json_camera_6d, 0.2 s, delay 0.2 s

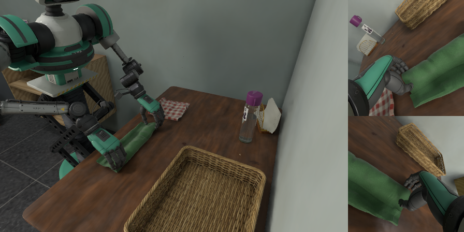R -218 161 769, 2 83 55, 88 24 -40, 43, tips 15 18 124, 21 76 125, 4 76 125, -12 76 122, -27 78 109. L -103 37 952, 2 83 56, -88 -25 40, 43, tips 15 -18 124, 21 -76 125, 4 -76 125, -12 -76 122, -28 -79 110. Base. Camera 589, -2 -83 -55
{"right": {"position": [-0.218, 0.161, 0.769], "rotation": [0.465, -0.499, 0.731, 0.885, 0.241, -0.398], "gripper": 0.043, "thumb": [0.015, 0.018, 0.124], "index": [0.021, 0.076, 0.125], "middle": [0.004, 0.076, 0.125], "ring": [-0.012, 0.076, 0.122], "little": [-0.027, 0.078, 0.109]}, "left": {"position": [-0.103, 0.037, 0.952], "rotation": [-0.471, 0.502, -0.726, -0.882, -0.246, 0.402], "gripper": 0.043, "thumb": [0.015, -0.018, 0.124], "index": [0.021, -0.076, 0.125], "middle": [0.004, -0.076, 0.125], "ring": [-0.012, -0.076, 0.122], "little": [-0.028, -0.079, 0.110]}, "base": [0.000, 0.000, 0.000]}

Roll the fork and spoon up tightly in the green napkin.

{"right": {"position": [-0.218, 0.178, 0.781], "rotation": [0.466, -0.498, 0.732, 0.885, 0.240, -0.400], "gripper": 0.044, "thumb": [0.015, 0.017, 0.124], "index": [0.021, 0.076, 0.125], "middle": [0.004, 0.077, 0.125], "ring": [-0.012, 0.076, 0.122], "little": [-0.027, 0.079, 0.109]}, "left": {"position": [-0.103, 0.054, 0.964], "rotation": [-0.471, 0.501, -0.726, -0.882, -0.245, 0.403], "gripper": 0.044, "thumb": [0.015, -0.017, 0.124], "index": [0.021, -0.076, 0.125], "middle": [0.004, -0.077, 0.125], "ring": [-0.012, -0.077, 0.122], "little": [-0.027, -0.079, 0.110]}, "base": [0.000, 0.000, 0.000]}
